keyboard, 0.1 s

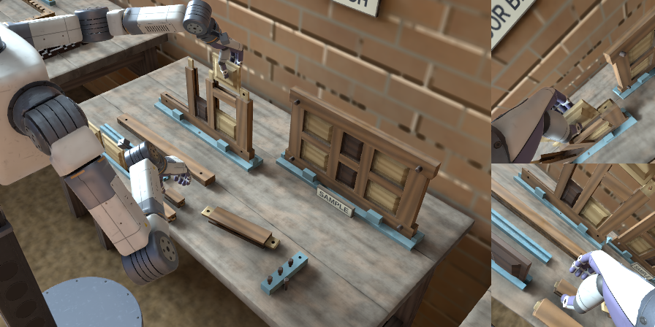R -222 1042 1084, -5 100 5, 63 0 77, 46, tips 15 16 124, 21 77 126, 4 77 125, -13 77 121, -28 79 110. L -42 788 1311, -4 100 -3, -79 -5 -61, 12, tips 16 -32 125, 21 -59 125, 5 -58 125, -12 -56 122, -28 -56 109. Base. Camera 1098, 0 66 75, 100 -1 0

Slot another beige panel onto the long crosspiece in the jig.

L> a1 f1 x12
